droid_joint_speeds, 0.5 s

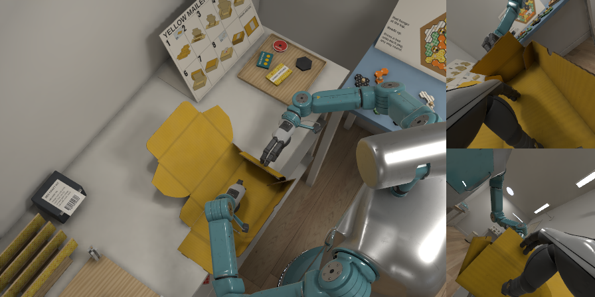R joints 43 44 -57 87 -34 54 81, 436 -79 884, -1 75 -66, 3 66 75, 76, tips 15 3 125, 21 99 124, 4 89 125. L joints 47 36 -55 100 71 -62 -33, 456 90 815, 2 -2 -100, -20 98 -3, 96, tips 15 11 122, 21 -106 124, 4 -107 125. Torso joints 289. Base. Camera 155 631 2365, 26 -39 -88, -82 -57 1

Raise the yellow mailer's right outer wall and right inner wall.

[0.01, 0.00, -0.01, 0.01, -0.01, -0.01, 0.01, 0.23, 0.000, 0.000, 0.000, 0.000, -0.010, 0.001, 0.000, 0.002, 0.000, 0.00, 0.00, 0.00, 0.00, 0.00, 0.00, 0.00, 0.09, 0.000, 0.000, 0.000, 0.000, 0.000, 0.000, 0.000, 0.000, 0.000, 0.000, 0.000, 0.000, 0.000]
